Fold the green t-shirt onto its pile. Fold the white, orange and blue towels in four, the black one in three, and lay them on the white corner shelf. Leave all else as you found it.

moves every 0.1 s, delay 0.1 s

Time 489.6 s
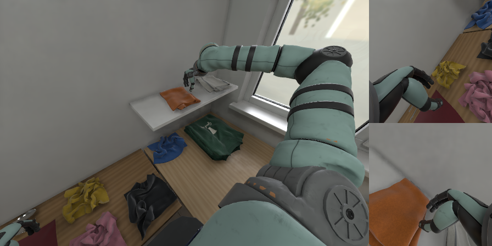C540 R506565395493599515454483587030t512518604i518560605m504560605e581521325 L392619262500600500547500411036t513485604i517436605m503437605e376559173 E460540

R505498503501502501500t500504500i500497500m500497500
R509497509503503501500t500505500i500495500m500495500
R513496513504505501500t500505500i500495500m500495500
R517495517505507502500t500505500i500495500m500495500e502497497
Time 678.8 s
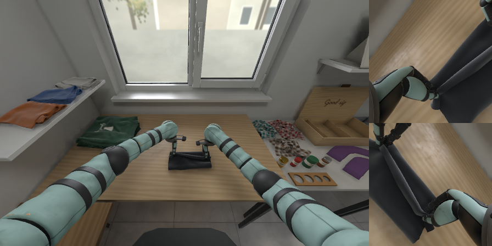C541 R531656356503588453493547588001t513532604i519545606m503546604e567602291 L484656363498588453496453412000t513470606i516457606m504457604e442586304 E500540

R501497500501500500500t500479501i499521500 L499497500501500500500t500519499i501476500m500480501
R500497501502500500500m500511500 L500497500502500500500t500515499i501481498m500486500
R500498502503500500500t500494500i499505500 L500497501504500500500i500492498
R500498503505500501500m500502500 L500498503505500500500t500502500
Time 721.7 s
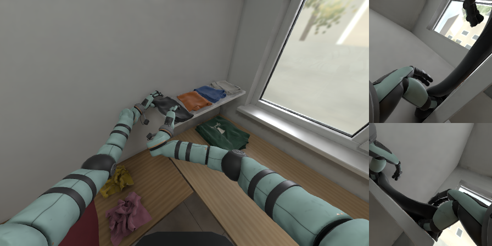C540 R489591376534543584517410540042t515518604i518573605m503572605e540586302 L464591411558543569472590467043t513483604i518427606m503427605e430590302 E500540

R500500499498500500500t497476498 L500500499498500501500t500523498
R499501498497500500500t497475497 L498501498498500502500t500523498
R498501497498500501500t497476497 L497501496t500523498
R497501496498500501500t497475496 L495501495498500501500t500523497
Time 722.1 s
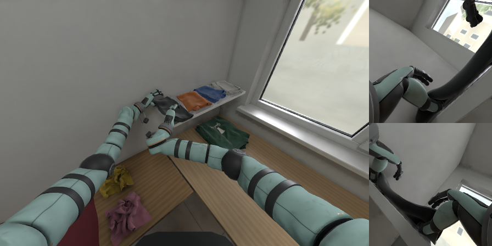C540 R489590376533546582518411543049t513512604i518573605m503573605e539585302 L463590411557546568470589465050t513489604i518427606m503426605e429590302 E500540

R495501494498500500500t497475496 L494500495498500501500t500523497
R494500494498500500500 L494500495498500501500t500522496
R495500494497499500500t499476495 L494500494498500502500t500521496
R495500494t500479495 L494501494
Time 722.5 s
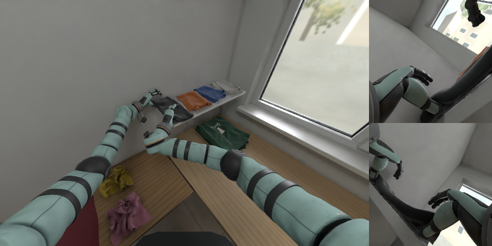C540 R487589374533549581519413545054t511506604i518573605m503573605e538586302 L462589409556549567469587462056t513495604i518427606m503426605e426591301 E500540

R495500493498500501500t502483496 L493501494498500501500t499516496
R494500493498500501500t502487497 L493500493498500502500t499513496
R494499493498500501500t503490497e496498500 L493499493t499509497
R494499492498500501500t503489498e496496501 L493499493499501501500
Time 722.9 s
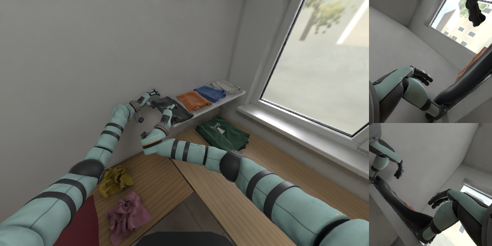C540 R485588372532551580519414548058t511502603i518573605m503573605e538586301 L459588407555552566467586460060t514499603i518427606m503426605e421593299 E500540

R494498491t502491498e496497500 L493498493t499507498e488500496
R495497491t501495499e495498500 L494496492t500493502e488501495
R495496491t500508503e495498500 L495495491500500500500t500489503e491502495
R496495490t499511503e495497499 L495494490e492502495
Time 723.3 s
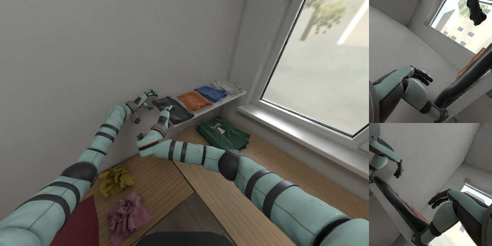C540 R483588368532553579520415549067t514494601i518573605m503573605e537585301 L456588404555553565466585460062t513501603i518427606m503426605e417594296 E500540

R496495489t499510503e495497499 L494495490e493502495
R495496489e494498499 L494495491
R495497489e494498499 L493497491
R494497488499500500500e494498499 L493498489
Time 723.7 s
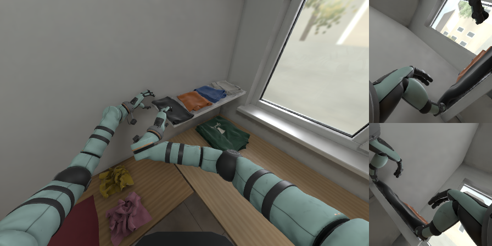C540 R480587364532553579520415549056t513505604i518573605m503573605e535585300 L453586400555553565466585460055t513494604i518427606m503426605e413595293 E500540

R495495484497499501500e498499500 L495493485498499502500
R498492479496497502500e502501501 L497491480496498503500
R499490476495497502500e504500501 L499489477496498503500
R499489476495497501500e501499501 L500488476496498504500
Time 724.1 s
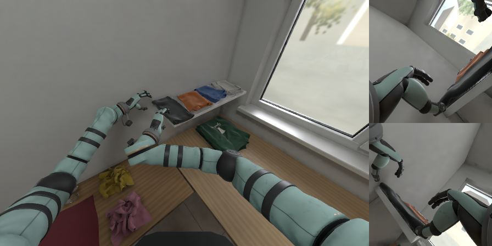C540 R478584356528557577520418554055t513505604i518573605m503573605e535585300 L450584393551557564465582455055t513494604i518427606m503426605e404595288 E500540

R499489477495497501500e500501500 L500489477495499504500
R499490477495497502500e500502499 L499490478495499503500
R498490477495497502500e497503497 L499489478496498503500
R499491479495498502500e495504496 L500490479496498503500
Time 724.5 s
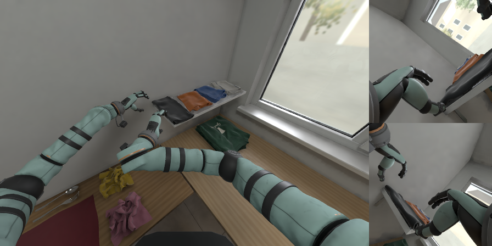C540 R476580347523564574519423561055t513505604i518573605m503573605e536585300 L449580384546564562461577449055t513494604i518427606m503426605e389586283 E500540

R500494487497499501500 L501493486
R501497495
hold
hold
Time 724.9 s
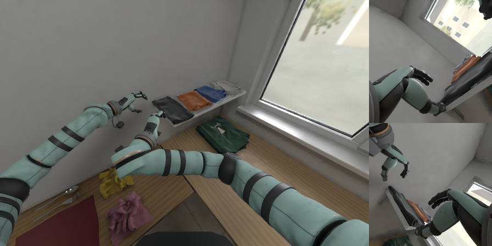C540 R476579342521567572518425564055t513505604i518573605m503573605e535587299 L448579380544566561461575446055t513494604i518427606m503426605e385583280 E500540

hold
hold
R506498493499499501500t500494500i500506500m500506500 L500499491498499501500t500505501i500495500m500495501
R511498488497498501500t500489500i500511500m500512500e509505500 L500499485496498502500t500511501i500489500m500490501
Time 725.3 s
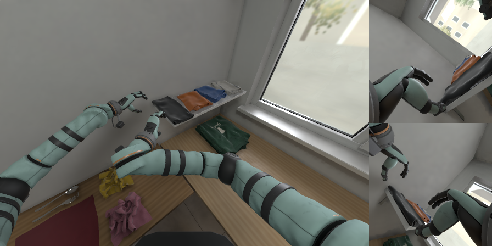C540 R476579342521567571518426564056t513505605i518573605m503573605e535587299 L448579379544567560461574446056t513494604i518427606m503426605e385583279 E500540

R517498483496497501500t500485499i500512500m500515500 L500500479495496503500t500515499i500486499m500485500
R522499480495496501500 L499501474494495504500i500489498
R527500479494495501500i500505499e516525488 L498502470493494505500
R529500479493494501500e516528484 L498503469492492505500
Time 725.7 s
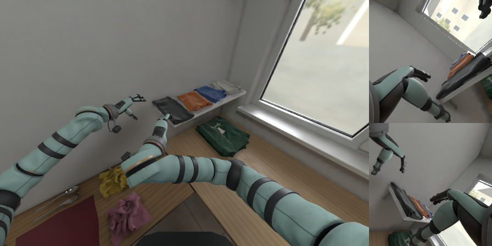C540 R484579334515572568516431570081t513490603i518587605m503589605e540593297 L447580370536574557461567437081t513509604i518412604m503411605e382585274 E500540

R530501482492494501500e516526482 L499505470492492505500
R531502485492495501500e516523482 L500505472491493505500
R533503488491494500500e517522482 L500506473491494504500
R536505491490493499500e519521481 L501508473491494503500
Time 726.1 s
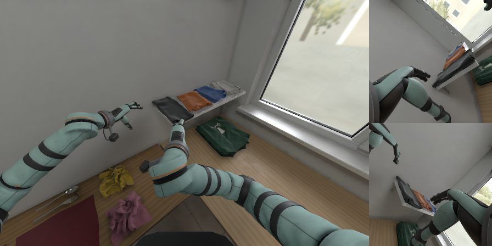C540 R496580327507580559509440580081t513489603i518589604m503589605e548604290 L445583357524583551465556425081t513510603i518410604m503410605e379586268 E500540

R538507495491494500500 L501509474491494503500
R538509497491494500500 L501508476492495503500
R538511500491494499500 L502509479492496503500
R538511503491495499500e540503492 L502509481493496503500
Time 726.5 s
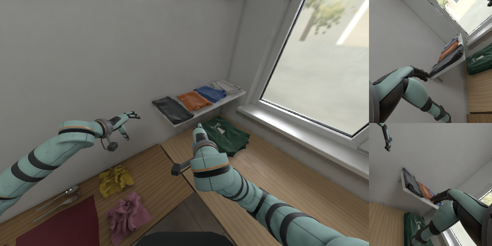C540 R512585325501588547500453588081t513489603i518589604m503589605e559612283 L444588346517589542470545416081t513510603i518410604m503410605e377585264 E500540

R537511506492495500500e545498493 L502509483493496503500
R536512508493495500500e537503485 L502509485493496503500
R535513509493495500500e534503481 L503509487494496502500
R534512510493495500500e538496484 L503508488494496502500
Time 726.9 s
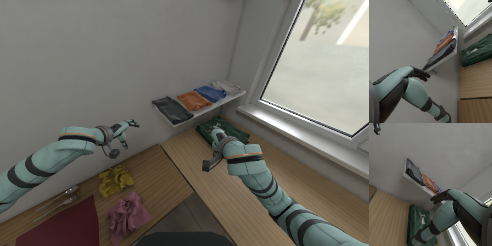C540 R528591328498593536492464593081t513489603i518589604m503589605e577613278 L444592339511594534474535410081t513510603i518410604m503410605e375584264 E500540

R531511511494496499500 L503507490494496502500
R526510510495496500500 L503507492495497502500
R520507508496497500500 L502505494497498501500
R514505506498498500500 L502503496498498501500
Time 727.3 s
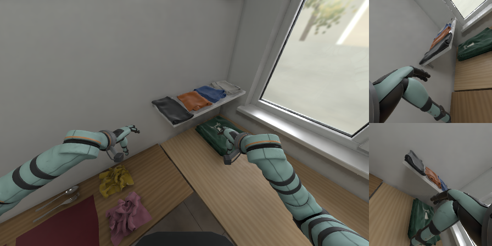C540 R540596332496596527485473595081t513489603i518589604m503589605e592610271 L445596335506596527478528406081t513510603i518410604m503410605e376584265 E500540

R507502503
R502499500500500500500
hold
hold
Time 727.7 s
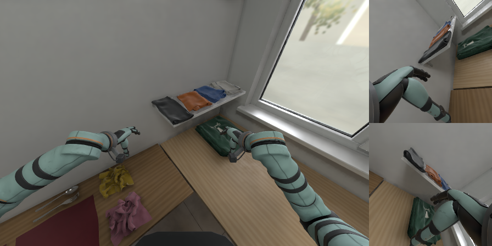C540 R543597334495597526484474595081t513489603i518589604m503589605e596609269 L445597334505597526479526406081t513510603i518410604m503410605e377584266 E500540

hold
hold
R500499499
R499500499 L500499500
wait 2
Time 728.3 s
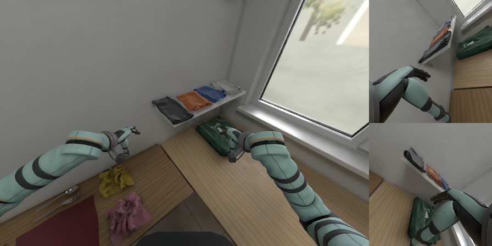C540 R543598334496597526484474595081t513489603i518589604m503589605e596609269 L445597335505596526479526406081t513510603i518410604m503410605e377584266 E500540

hold
hold
hold
hold
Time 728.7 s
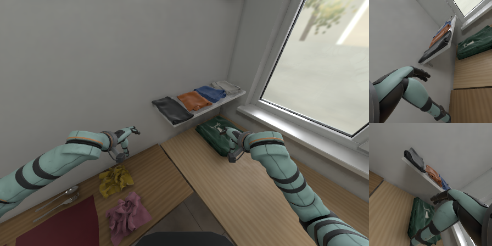C540 R543598334496597526484474595081t513489603i518589604m503589605e596610269 L445597335505596526479526406081t513510603i518410604m503410605e377584266 E500540

hold
hold
hold
hold
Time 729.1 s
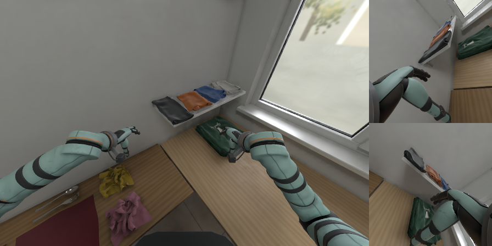C540 R543598334496597526484474595081t513489603i518589604m503589605e596610269 L445597335505596526479526406081t513510603i518410604m503410605e377584266 E500540

done
